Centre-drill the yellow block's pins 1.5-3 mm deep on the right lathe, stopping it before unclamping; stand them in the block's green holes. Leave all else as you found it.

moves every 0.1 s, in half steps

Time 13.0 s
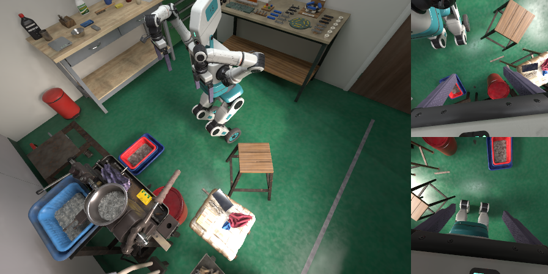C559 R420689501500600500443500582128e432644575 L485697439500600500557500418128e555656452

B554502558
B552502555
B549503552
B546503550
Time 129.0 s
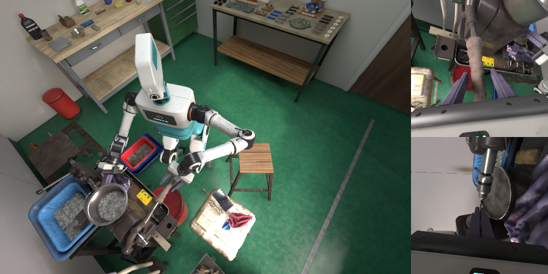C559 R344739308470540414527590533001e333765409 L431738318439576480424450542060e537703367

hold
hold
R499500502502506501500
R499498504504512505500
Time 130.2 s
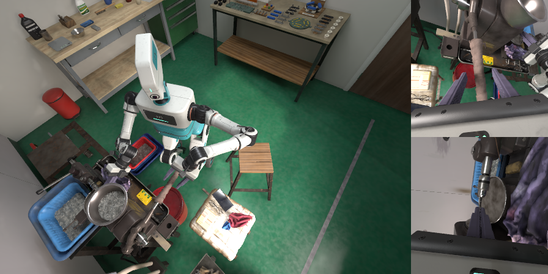C559 R345737312441542431525591534001e343758397 L440727320439577480424450542078e540703370

R521494519509490511500 L531444511
R526496518515484517500 L532442510
R528498516518480520500 L529442508
R529500515519478522500 L524444507
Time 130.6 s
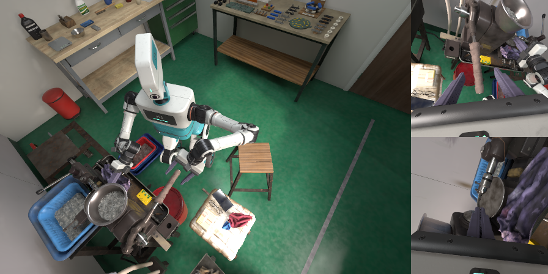C559 R350736315444542429511589544001e342757397 L446716322439576481424450542080e542700373

R528500516519478522500 L517460507
R529500518519478522500e485486497 L511476502
R531502514519478522500 L504490501
R534506511519478522500
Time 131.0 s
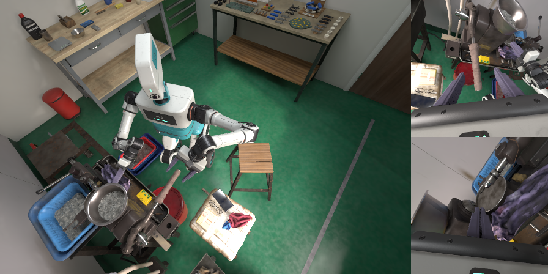C559 R358737319449543425483580557001e340755396 L449709323439577481424450542080e542698373

R536508508520478521500e515504496 L500500500
R537510506519478522500e527518499
R540516501519478522500e527516499
R543520498519478522500e521506497
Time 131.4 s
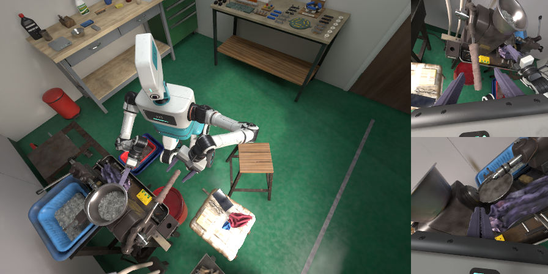C559 R367740320454546424460566563001e344757396 L449709323439577481424450542080e541698373

R547522496519478522500
R548524494519478522500
R546528493519478522500
R541536494519478522500
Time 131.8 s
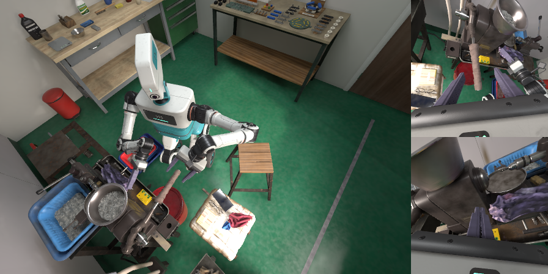C559 R377746319459549423439548563001e347756394 L449709323439577481424450542080e542698373

R534540496520476521500
R527546499520476521500
R516554501519478522500
R507560505519478522500e477508513
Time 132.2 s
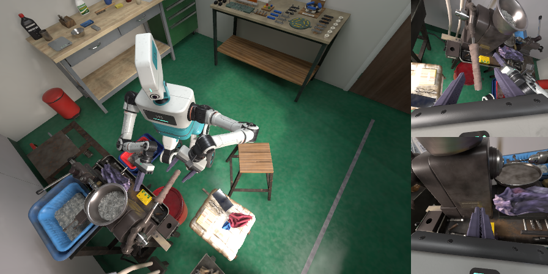C559 R382755319463553424423529557001e347757395 L449709323439577481424450542080e542698373

R497568508519478522500e466510518
R490570510518478520500e464512524
R486566510516480518500e466512525
R485560511515484517500e471510521
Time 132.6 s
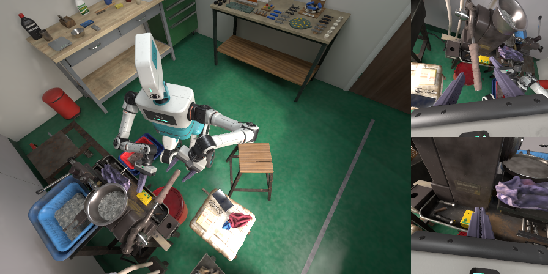C559 R380770320466557425412508546001e339759400 L449709323439577481424450542080e542698373

R489544509511488512500
R493524503505492506500
R496512502
hold
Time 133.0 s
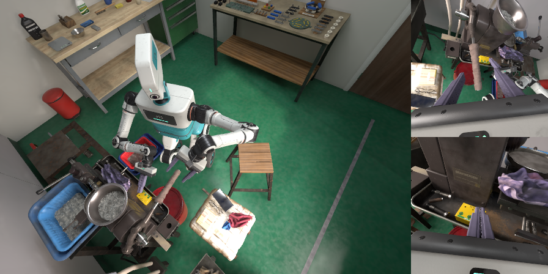C559 R378777322468559426409500540001e336760403 L449709323439577481424450542080e542698373

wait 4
R501498498
hold
hold
hold
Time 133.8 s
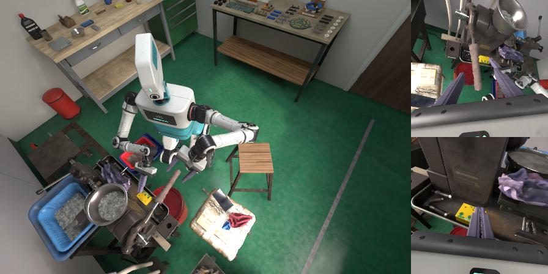C559 R379777322467559426409501541001e336760402 L449709323439577481424450542080e542698373

R498506499
R498512499
R500514500
R500512500
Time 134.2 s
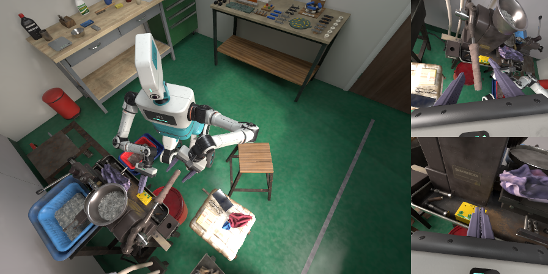C559 R378779321468559426409501541001e336761403 L449709323439577481424450542080e542698373

R500508500
R500504500
R498502499
hold
